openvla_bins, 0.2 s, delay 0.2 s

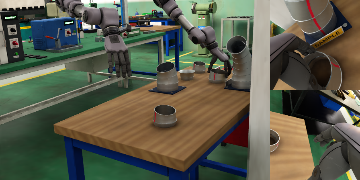R -49 -73 1241, 5 96 28, 30 25 -92, 96, tips 15 -12 123, 26 105 124, 5 106 125, -16 106 122, -40 102 103. L 458 -96 1807, -9 92 38, -88 -26 40, 86, tips 15 3 125, 25 -99 126, 5 -99 126, -15 -96 122, -38 -95 106. Base. Camera 485, -5 -96 -28

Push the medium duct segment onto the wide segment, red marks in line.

128 128 128 128 128 128 255 128 128 128 128 128 128 128 128 128 128 128 128 128 128 128 110 103 110 133 165 132 155 128 126 128 129 129 128 128 130 128 128 131 129 128 128 128 128 128 128
